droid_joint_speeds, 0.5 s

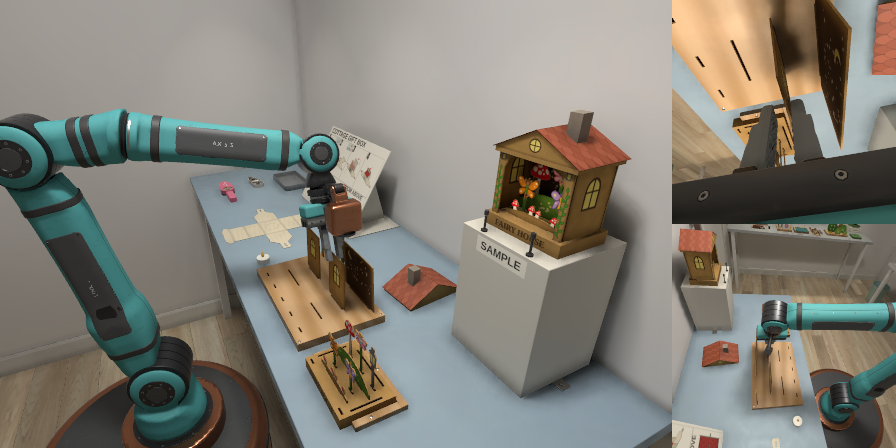R joints 19 -16 117 -19 76 82, 458 -206 129, -4 -32 -95, 99 -12 0, 15. Camera 65 -889 587, 46 78 -44, 85 -52 -3

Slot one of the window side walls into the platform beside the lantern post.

[0.00, 0.00, 0.01, 0.00, -0.01, 0.00, 1.00]
